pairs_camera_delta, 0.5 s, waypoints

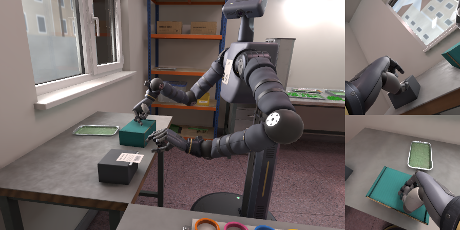R -160 44 1136, 13 96 -26, -96 19 22, 0, tips 21 44 80, 18 44 123, 6 43 74, -10 40 66, -23 39 59. L -81 118 874, -89 41 17, 44 87 20, 17, tips 15 -25 124, 15 -70 126, 6 -44 74, -10 -40 66, -22 -39 60. Base. Camera 467, 2 -95 -30

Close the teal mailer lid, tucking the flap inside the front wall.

R: position x=+1 y=+4 z=+1 rotation rx=+0.3 ry=+0.0 rz=-0.2 thumb thumb_x=+0 thumb_y=+1 thumb_z=+0 index index_x=-1 index_y=+7 index_z=+2 middle middle_x=+0 middle_y=-1 middle_z=+0 ring ring_x=+0 ring_y=+0 ring_z=+0 little little_x=+0 little_y=+0 little_z=+0 | L: position x=+0 y=+21 z=-77 rotation rx=-1.9 ry=-4.3 rz=-1.4 grip=+1 thumb thumb_x=+0 thumb_y=+0 thumb_z=+0 index index_x=+0 index_y=+0 index_z=-1 middle middle_x=+0 middle_y=+0 middle_z=+0 ring ring_x=+0 ring_y=+0 ring_z=+0 little little_x=+0 little_y=+0 little_z=+0 | base forward=+0 left=+0 turn_left=+0.0
